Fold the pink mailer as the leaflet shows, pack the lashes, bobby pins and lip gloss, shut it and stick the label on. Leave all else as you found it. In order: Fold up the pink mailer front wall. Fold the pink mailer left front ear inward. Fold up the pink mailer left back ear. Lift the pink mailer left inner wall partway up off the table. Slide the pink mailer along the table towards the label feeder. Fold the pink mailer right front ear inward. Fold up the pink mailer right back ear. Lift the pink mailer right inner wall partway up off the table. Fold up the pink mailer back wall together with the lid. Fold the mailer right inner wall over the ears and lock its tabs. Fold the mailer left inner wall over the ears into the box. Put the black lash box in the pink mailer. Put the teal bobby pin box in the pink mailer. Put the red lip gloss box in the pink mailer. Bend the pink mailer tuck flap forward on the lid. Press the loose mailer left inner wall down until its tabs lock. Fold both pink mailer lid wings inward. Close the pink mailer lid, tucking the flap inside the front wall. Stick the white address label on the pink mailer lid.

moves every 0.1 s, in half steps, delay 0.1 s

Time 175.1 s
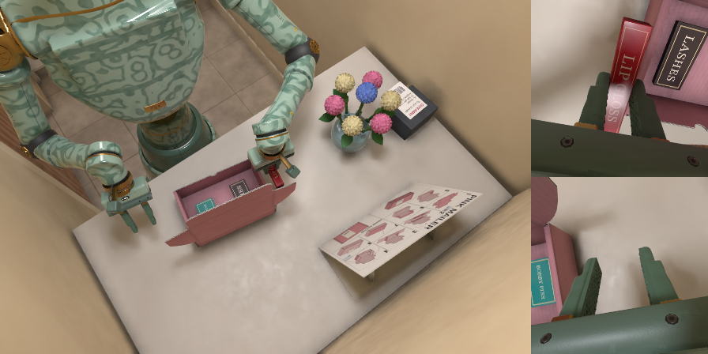C569 R421757317524583450410500457040e348743372 L501759356500600500410500457021e524722425

L403498446e450506424
L403500446e445506427
L408506450e440508436
L422532458e430522457
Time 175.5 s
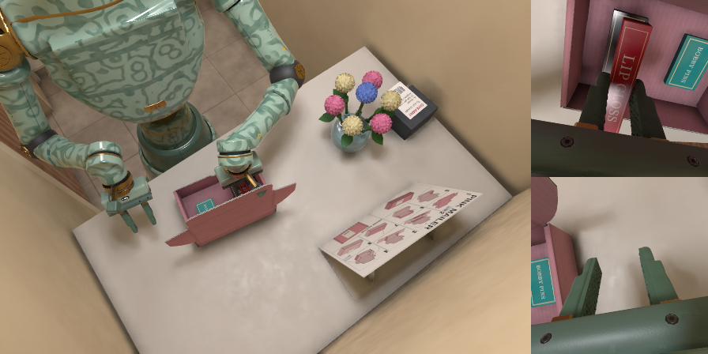C569 R421757317524583450410500457040e348742372 L481759345501600501410501457021e514723409

L442564468
L468590484
L490600496
L501592501
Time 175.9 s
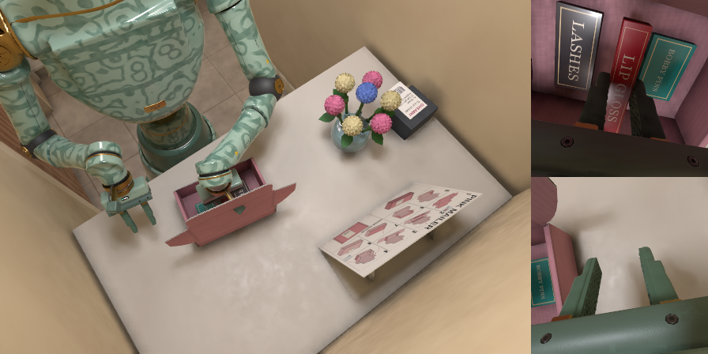C569 R421757317524583450410500457040e348743372 L471773339501600501410501457021e500729403

L503576503
L503542503
L501514501497500500509
hold
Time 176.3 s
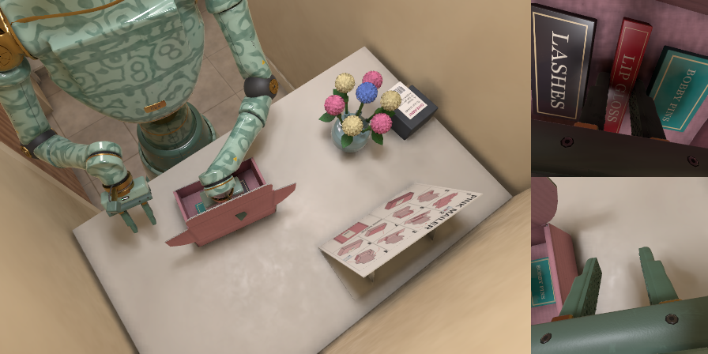C569 R421757317524583450410500457040e348743372 L471786339500600500409500458024e497732406

hold
L501500501
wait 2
L500460503496500499500
L499422504493500496500
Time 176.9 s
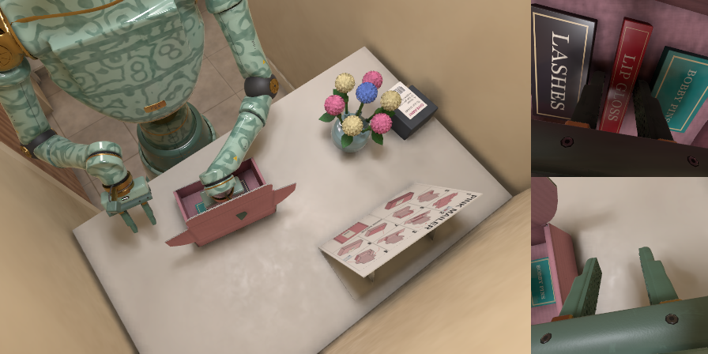C569 R421757317524583450410500457040e348742372 L471786339500600500409500458030e497732407

L499402504488500495500
L499400504488500495500
L500400503488500495500
L500410503490500493500
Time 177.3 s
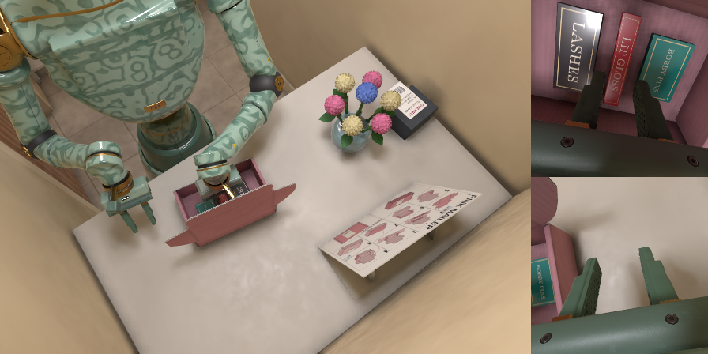C569 R421757317524583450410500457040e348742371 L471768340503600492409500457030e501731407

L499440501e528472479
L499476501e517482488
hold
hold
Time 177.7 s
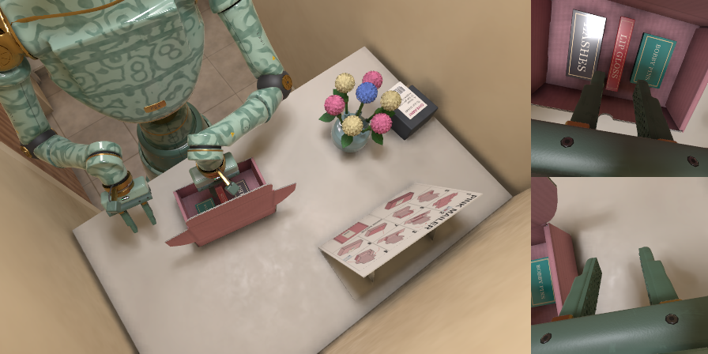C569 R421757317524583450410500457040e348743372 L471756341506599487410500457030e506726404

R500500500
R500500497 B499501499
R500500494 L500498497 B498502498
R500498494 L500498494 B497503497
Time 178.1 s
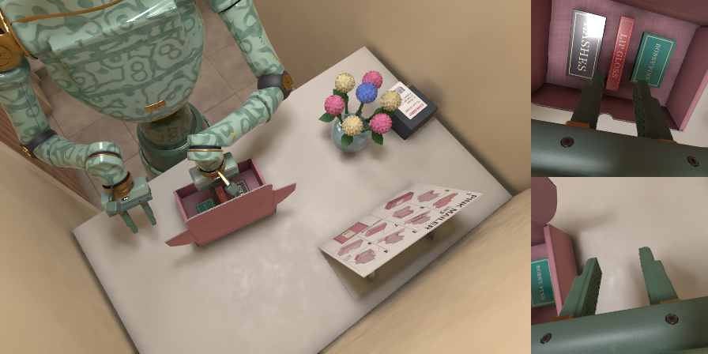C569 R421757317524583450409500458040e348742372 L471756341506599488409500458030e506725403

R500498492500498500500 L498500490500498500500 B496505497
R499500486 L498500487 B495507495
R501500482500498500500 L498498487500498500500 B493508494
R502498480499496499500 L499498486497496500500 B492509493
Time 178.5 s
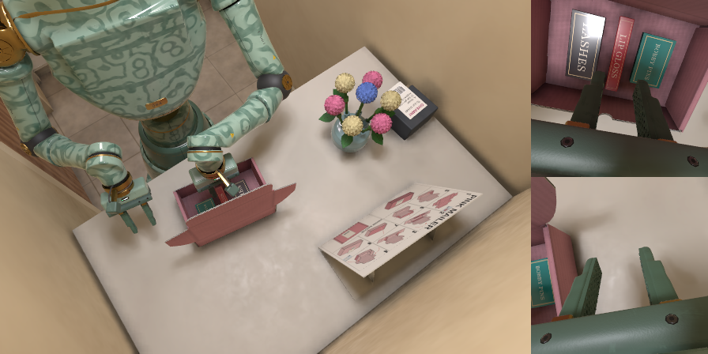C569 R421757317523583450409500458040e349742373 L471756340506599488409500458030e506725403

R501498479 L498500485 B491510493
R499498477500496500500 L497500483500496500500 B491511492
R502498474500496500500 L498498482 B490512491
R500500473500496500500 L498498479500496500500 B490512490
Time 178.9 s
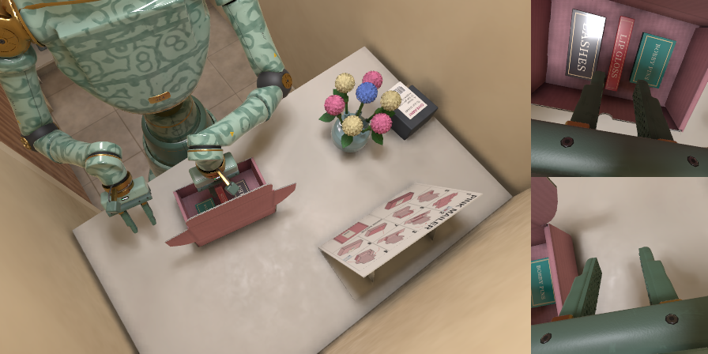C569 R421757317524583450410500457040e349741376 L471756340506599488410500457030e506725404

R500500473500496500500 L498500479 B489513490
R500498473500496500500 L496498480500496500500 B489513490
R502498472500496500500 L498498479500496500500 B489513490
R502498474500496500500 L498498479500496500500 B489512490
